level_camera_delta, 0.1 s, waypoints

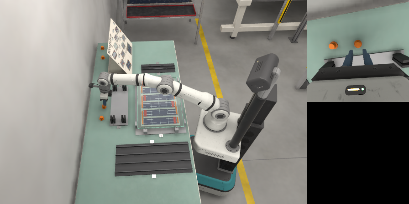R -327 1263 976, -13 99 -1, 1 1 100, 29. Base. Camera 1322, 0 79 61, 100 0 0

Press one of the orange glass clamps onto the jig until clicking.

R491508499501492502500 B500500500
